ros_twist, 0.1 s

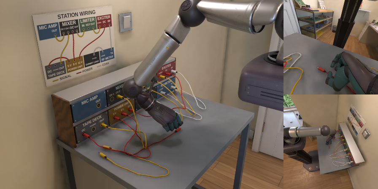R 436 26 43, 3 -45 -89, -100 -6 0, 6, tips 18 32 106, 18 62 108, 7 44 74, -10 40 66, -21 39 59. Base. Camera -76 785 594, 61 -68 -41, -76 -65 -3

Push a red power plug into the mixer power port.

twist: {linear: {x: 0.000, y: -0.003, z: -0.023}, angular: {x: 0.00, y: -0.03, z: -0.15}}
gripper: {position: 0.006}
thumb: {thumb_x: 0.000, thumb_y: 0.000, thumb_z: 0.000}
index: {index_x: 0.000, index_y: 0.000, index_z: 0.000}
middle: {middle_x: 0.000, middle_y: 0.000, middle_z: 0.000}
ring: {ring_x: 0.000, ring_y: 0.000, ring_z: 0.000}
little: {little_x: 0.000, little_y: 0.000, little_z: 0.000}
cmd_vel: {linear: {x: 0.000, y: 0.000}, angular: {z: 0.00}}
